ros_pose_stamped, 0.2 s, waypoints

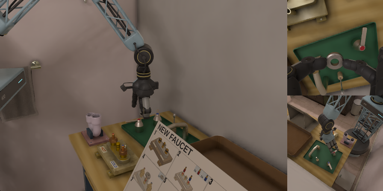R 725 34 940, 0 3 -100, -7 100 3, 32, tips 0 -30 158, 30 107 171, 0 26 160, -30 102 173. Camera 597 -1047 1453, 11 93 -36, 99 -12 -1
pose: {position: {x: 0.7251, y: 0.0340, z: 0.9398}, orientation: {x: -0.034, y: 0.999, z: 0.017, w: 0.001}}
gripper: {position: 0.0322}
thumb: {thumb_x: 0.0000, thumb_y: -0.0296, thumb_z: 0.1580}
index: {index_x: 0.0303, index_y: 0.1067, index_z: 0.1711}
middle: {middle_x: 0.0000, middle_y: 0.0258, middle_z: 0.1602}
ring: {ring_x: -0.0303, ring_y: 0.1017, ring_z: 0.1734}

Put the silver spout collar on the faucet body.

pose: {position: {x: 0.6854, y: -0.0141, z: 0.9397}, orientation: {x: 0.057, y: 0.998, z: 0.010, w: -0.004}}
gripper: {position: 0.0174}
thumb: {thumb_x: 0.0000, thumb_y: -0.0239, thumb_z: 0.1558}
index: {index_x: 0.0303, index_y: 0.1083, index_z: 0.1708}
middle: {middle_x: 0.0000, middle_y: 0.0177, middle_z: 0.1568}
ring: {ring_x: -0.0303, ring_y: 0.0984, ring_z: 0.1747}
